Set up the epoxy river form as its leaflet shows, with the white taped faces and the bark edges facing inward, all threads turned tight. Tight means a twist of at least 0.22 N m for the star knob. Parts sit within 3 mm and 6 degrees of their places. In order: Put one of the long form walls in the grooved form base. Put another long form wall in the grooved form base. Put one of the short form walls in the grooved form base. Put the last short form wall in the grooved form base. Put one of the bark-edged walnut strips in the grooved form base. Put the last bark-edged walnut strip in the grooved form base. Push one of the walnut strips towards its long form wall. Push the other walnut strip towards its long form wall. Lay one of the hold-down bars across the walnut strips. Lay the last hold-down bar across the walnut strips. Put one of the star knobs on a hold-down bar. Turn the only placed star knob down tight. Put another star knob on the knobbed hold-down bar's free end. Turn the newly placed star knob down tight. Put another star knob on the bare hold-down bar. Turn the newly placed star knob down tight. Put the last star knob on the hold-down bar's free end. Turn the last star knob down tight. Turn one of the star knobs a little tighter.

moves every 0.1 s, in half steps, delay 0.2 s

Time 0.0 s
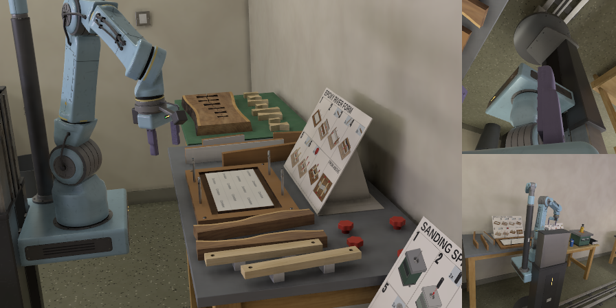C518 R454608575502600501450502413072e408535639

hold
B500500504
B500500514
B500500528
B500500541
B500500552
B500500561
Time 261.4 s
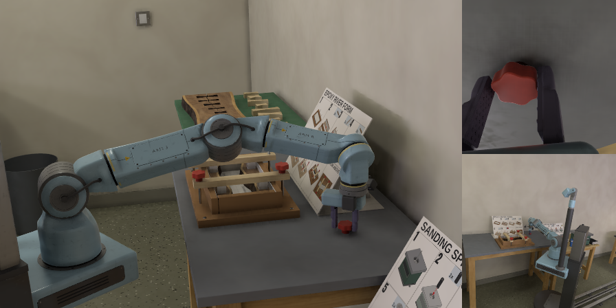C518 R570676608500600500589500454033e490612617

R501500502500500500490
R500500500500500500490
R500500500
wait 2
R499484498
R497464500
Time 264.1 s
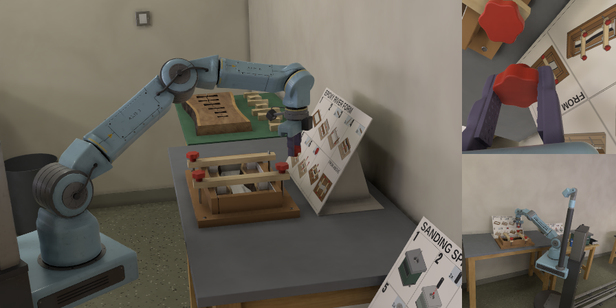C518 R538640671500600500539500592032e459581651

R459500595500430500500
R459500595500430500500
R459500595500430500500
R461504591500434500500
R467518575503444500500
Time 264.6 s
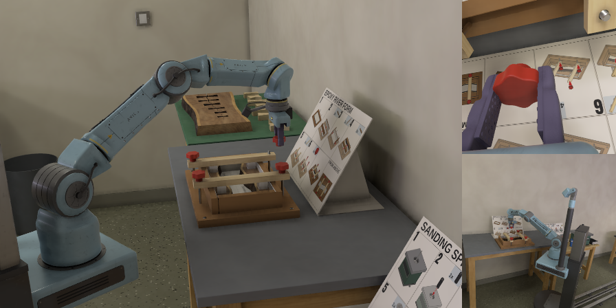C518 R526640698500600500471500596032e455586659

R476534553503460500500
R487538531500478500500
R495534511
R500520500
R502506499502500499500
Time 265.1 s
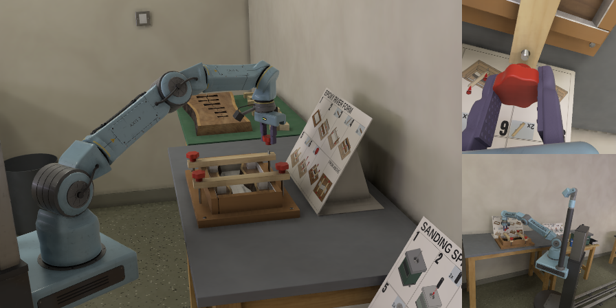C518 R519647713500600500437500577032e454593665

hold
R500500500500500500500
hold
R500504497498500501500
R500508497
R499510498
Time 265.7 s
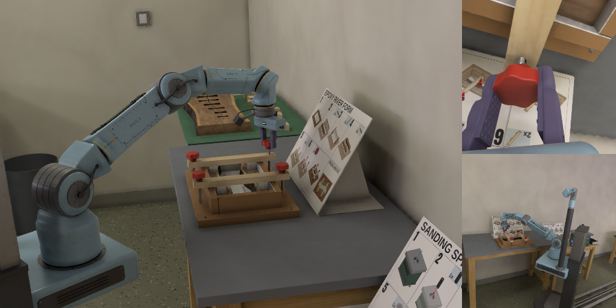C518 R519649713500600500437499577032e454593665

R500510500
R500508500
R500508500
R500504500
R500504500
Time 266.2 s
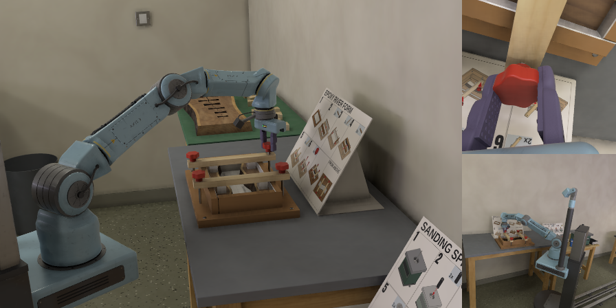C518 R519652713499600500437500577032e453593666

hold
hold
R504502502500538500500e500514507
R511502505500576500500
R512502504500590500500
R513502501500592500500
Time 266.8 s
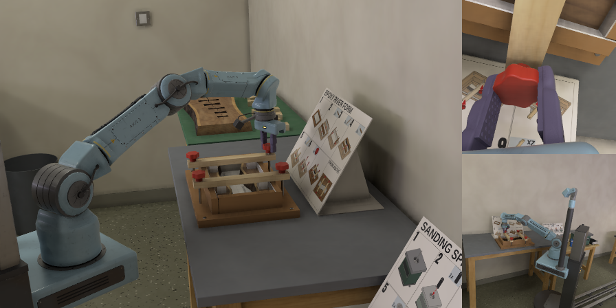C518 R520652713500600500453500588032e454596666

R514502500500592500500
R513502498500594500500
R514502495500596500500
R511502492500596500500
R510502490500598500500
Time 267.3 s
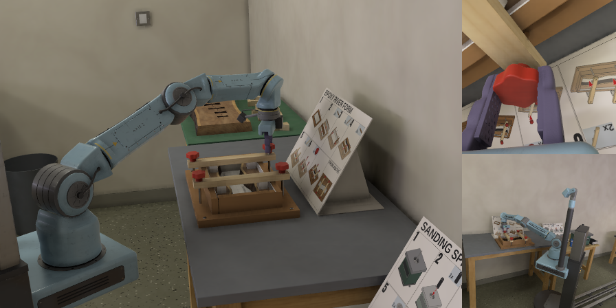C518 R524652713500600500537500593032e458601665

R509502489500600500500
R508502487500604500500
R506502484500608500500
R501502484500608500500
R498502484500610500500
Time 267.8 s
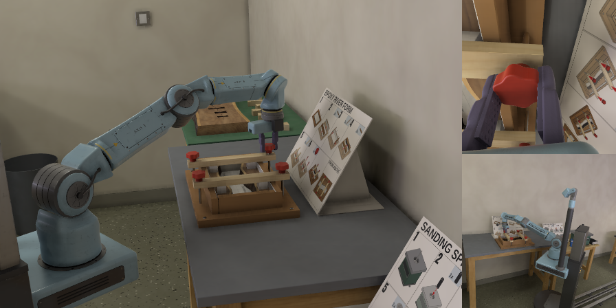C518 R526652710500600500597500523032e458601665

R497502485500608500500
R494502487500608500500
R492502489500608500500
R489502491500610500500
R488502494500606500500
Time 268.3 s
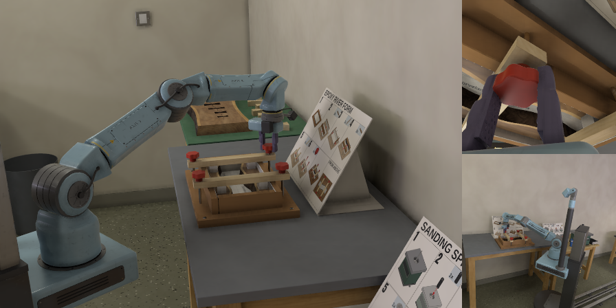C518 R525652707500600500570500428032e453597667

R488502496500602500500
R487502499500602500500
R487502502500600500500
R488502504500598500500
R489502505500598500500
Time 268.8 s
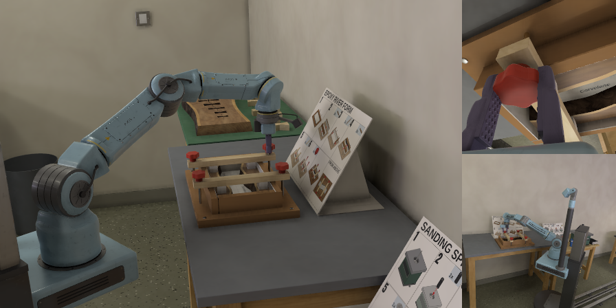C518 R521652706500600500478500402032e448594670

R490502507500596500500
R494502509500594500500
R495502511500592500500
R498502511500590500500
R498502511500590500500
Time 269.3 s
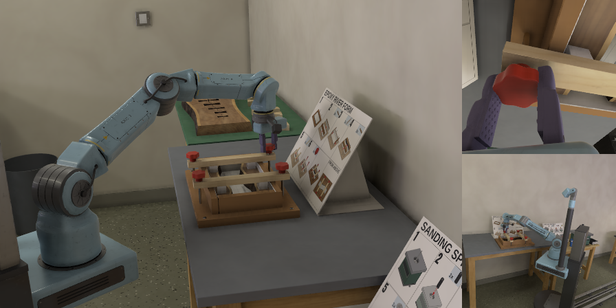C518 R518652708500600500409500458032e445595672

R501502512500584500500
R502502506500552500500
R501502502500518500500
hold
hold
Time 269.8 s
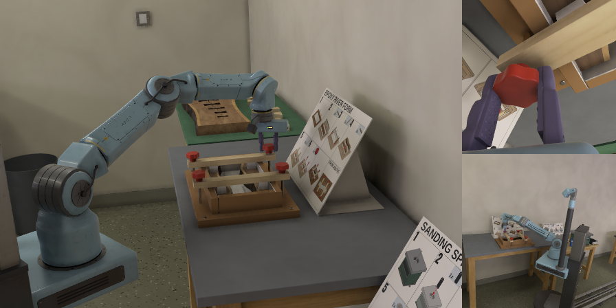C518 R518652710500600500402500522032e446596673

R499502498500500500519
hold
hold
hold
R500500500500496500500
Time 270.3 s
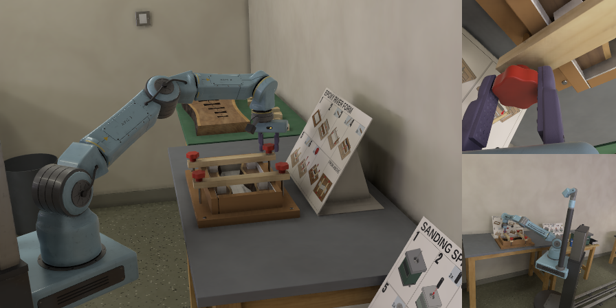C518 R518653710500600500403500523047e446596673

R493498500500484500500
R486498498500466500500
R490498492500442500500e481492508
R498498484500422500500
R503500480500414500500
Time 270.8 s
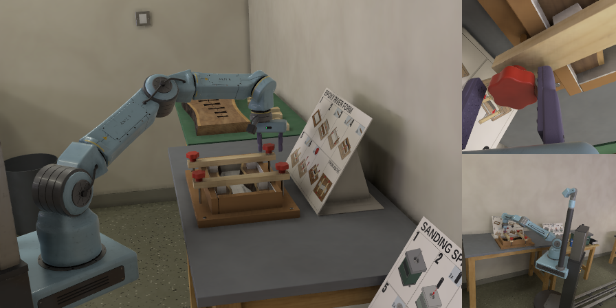C518 R516652710500600500400500504052e443595674

R506500481500412500500e507478483
R510500483500410500500e514478478
R514498485500406500500e515488482
R516500488500404500500e515498487
R518502490500402500500e518500487
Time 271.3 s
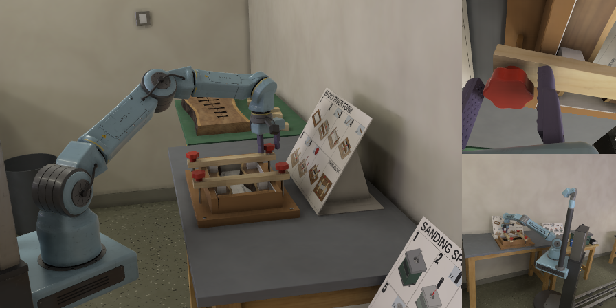C518 R518652705500600500429500429052e445591670

R520500493500400500500
R522498497500398500500
R523500501500394500500
R522502507501390502500
R521502512501386502500
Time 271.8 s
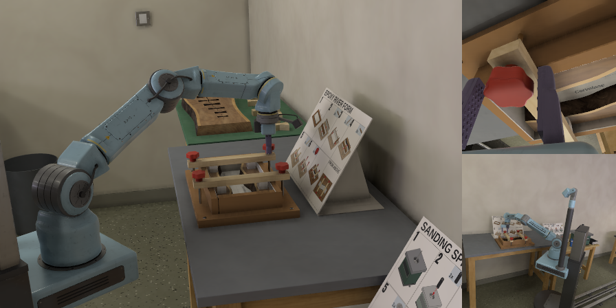C518 R523652703500600500517500401052e451592667

R520500515500384500500
R514500520500384500500
R509500523500384500500
R504500524502390499500
R502500523502394496500
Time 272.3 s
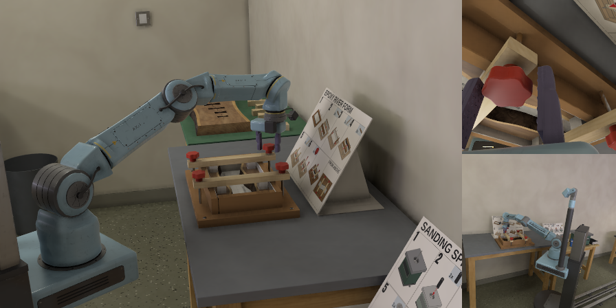C518 R528652707500600500596500471052e460601663

R497500520502398496500
R489500520500400497500
R487498519499398498500
R484500516497398500500
R482502513496398501500
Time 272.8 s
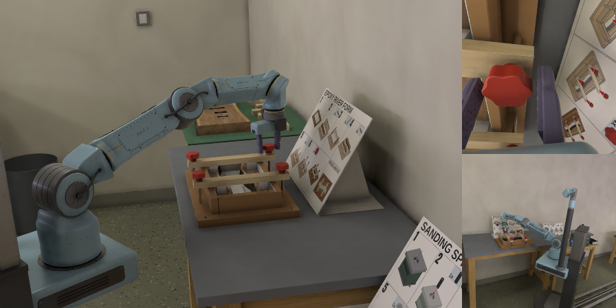C518 R527652713501600502576498564052e461603664

R479500508496404501500
R481500504498406501500
R483500497498418501500
R489502488498440501500
R495500486500462500500
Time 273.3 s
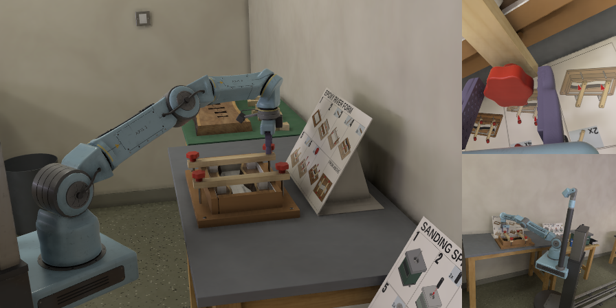C518 R522652716500600500494500600052e457600665

R499498491
R499498498500496500500
hold
hold
R502500499500500500460
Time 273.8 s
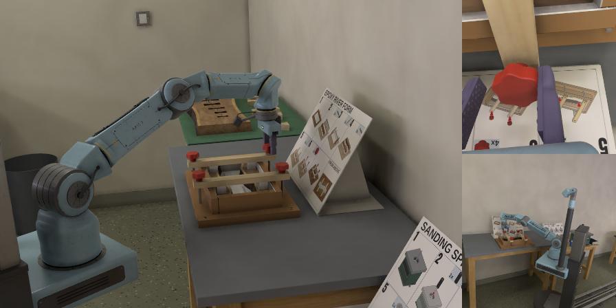C518 R521652714499600500471500596052e455597665

R502500499500500500460
R502500499500500500460
R502500499500500500460
hold
hold
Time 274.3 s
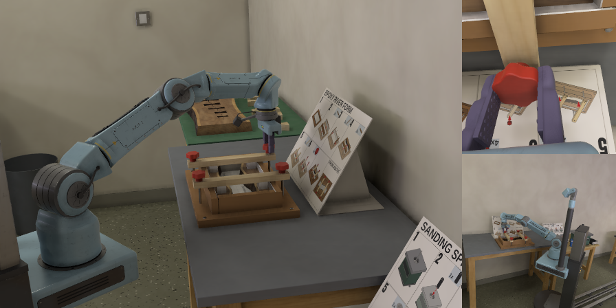C518 R521652714499600500470500596033e455597665

R503500500500518500500
R509502499500554500500
R513502498500582500500
R514502495500592500500
R513502494500594500500
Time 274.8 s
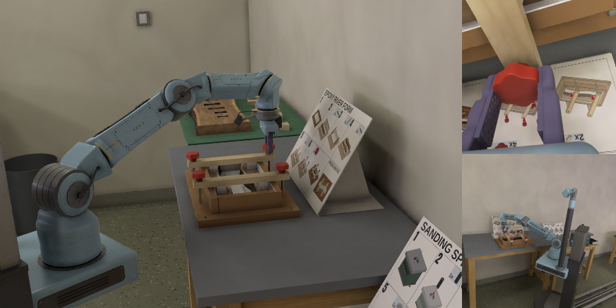C518 R522652714499600500506500600032e457599665

R513502491498598501500
R512502489498600501500
R511502488500602500500
R507502485500604500500
R506502484500606500500
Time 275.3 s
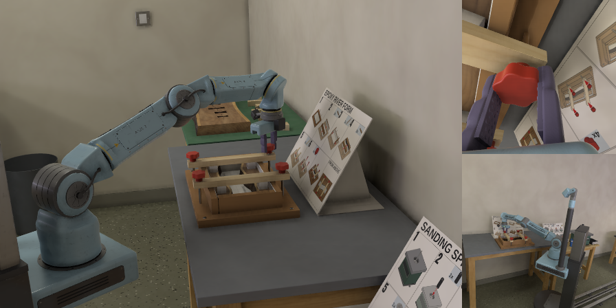C518 R526652712499600501584500555032e459601664

R503502483498610501500
R500502483500612500500
R496502483500610500500
R492502486500610500500
R492502489500608500500
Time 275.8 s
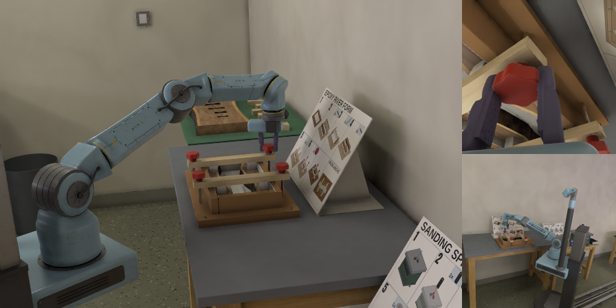C518 R526652708500600500590500456032e456598666

R490502490500608500500
R488502494500608500500
R487502495500608500500
R487502499500604500500
R488502501500602500500
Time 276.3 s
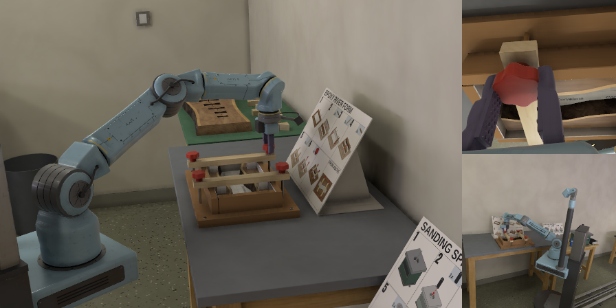C518 R522652705500600500510500400032e450594669

R490502502500600500500
R492502506500598500500
R493502507500596500500
R494502509500596500500
R497502510500594500500
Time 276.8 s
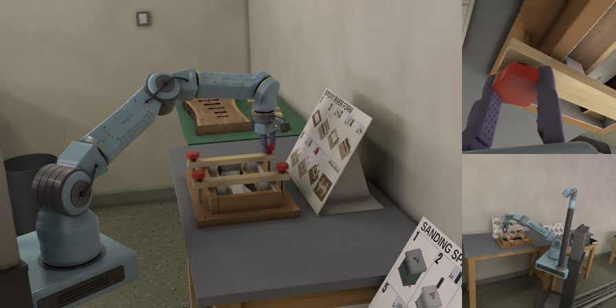C518 R519652707500600500426500433032e446594671

R500502510500590500500
R501502512500592500500
R502502510500588500500
R503502505500558500500
R503502500
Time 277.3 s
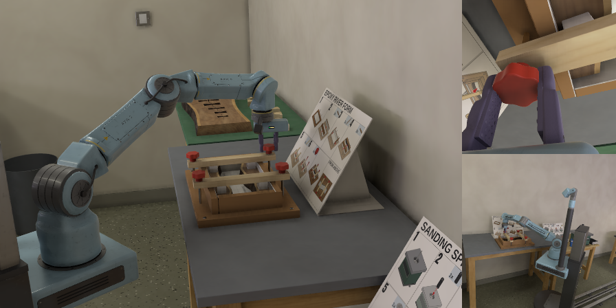C518 R518652710500600500401500514032e446596672

hold
R500502497500500500500
hold
hold
R502502496500500500519
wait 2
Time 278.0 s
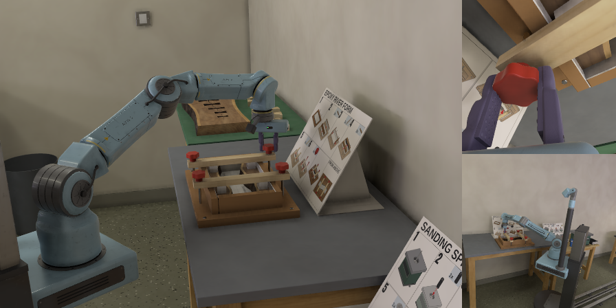C518 R518652711500600500403500523033e446596672

hold
R502500499500498500500
R495500496500484500500
R487500495499468498500
R487500492499444498500
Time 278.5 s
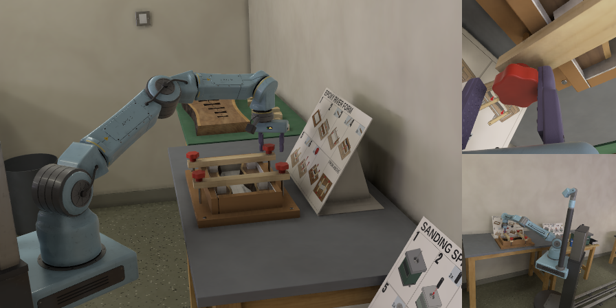C518 R518653710500600500402500521052e446596672

R495500486500424500500
R505500482500414500500
R507500483500412500500
R508500484500410500500
R513500484500408500500
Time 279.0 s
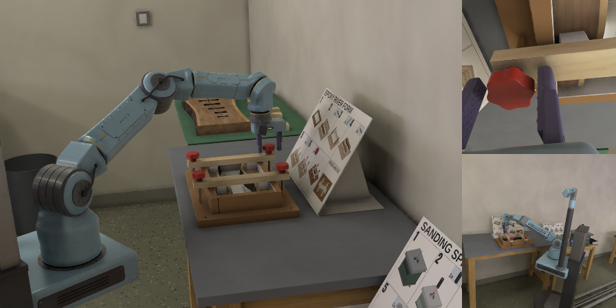C518 R517653707500600499409500459052e443592672

R515500487500404500500
R519500489500402500500
R520500493500398500500
R522500497500398500500
R523500501501396502500
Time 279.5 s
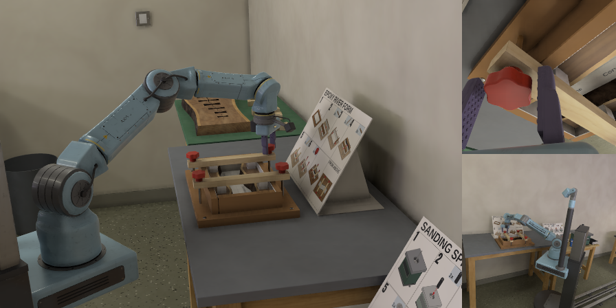C518 R521653703501600500476500403052e447592669

R522500504501394502500
R520500511500390500500
R519502516500384500500
R517502520500382500500
R512500521500382500500
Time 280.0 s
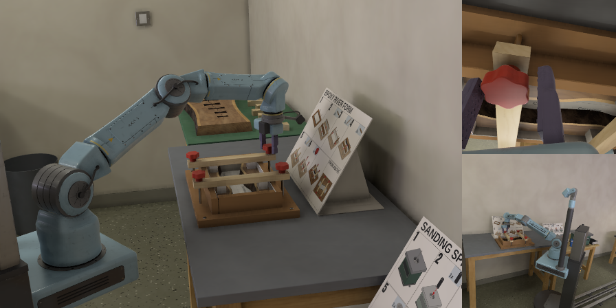C518 R526652705500600500570500429052e456597665

R504500524502388499500
R500500524500390497500
R496500522500394497500
R492498520500398497500
R488500518500398497500
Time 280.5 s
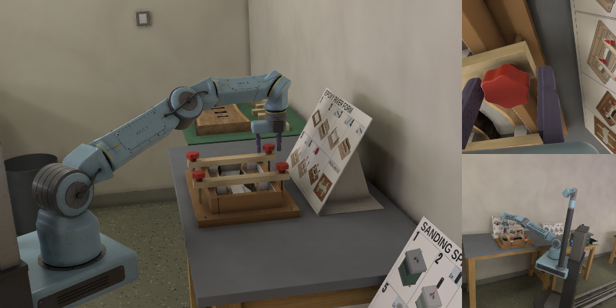C518 R528653711501600501596499529052e462604663

R483500517499398498500
R481502511496400501500
R480500507497404502500
R479500505498408501500
R483500500498416501500
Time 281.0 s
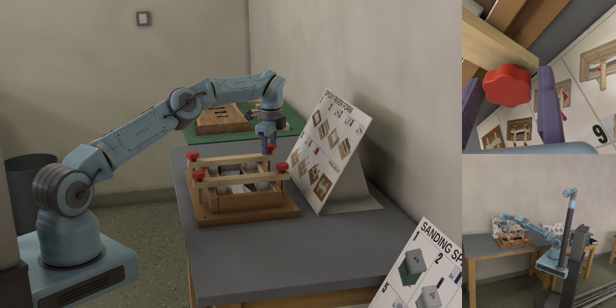C518 R524653715500600501531499595052e459603665

R490500490498438501500
R497500485500460500500
R498498490500482500500
R499500496499496498500
hold
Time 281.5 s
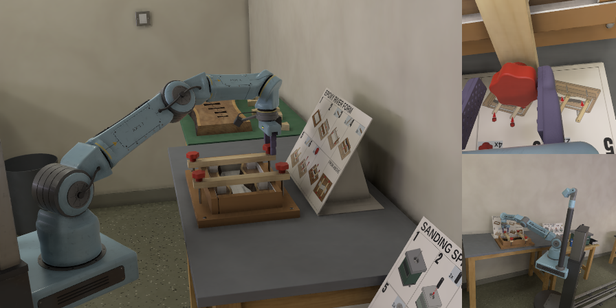C518 R521653714499600500471500596052e455598666

hold
R500500497498500501460
R500500497498500501460
R502500496500502500460
R503500498500502500460
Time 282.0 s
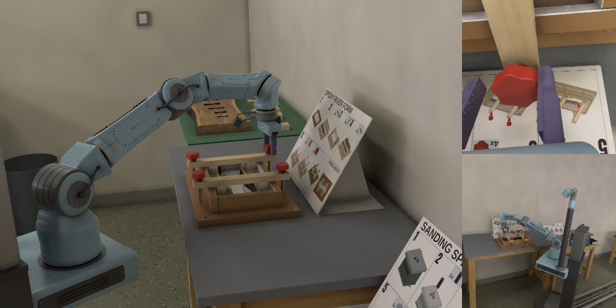C518 R521653714499600500470500595048e455597666

R503500498500502500490
R502500499500502500490
R503500498500516500490
R510500498500552500500
R514500495500580500500
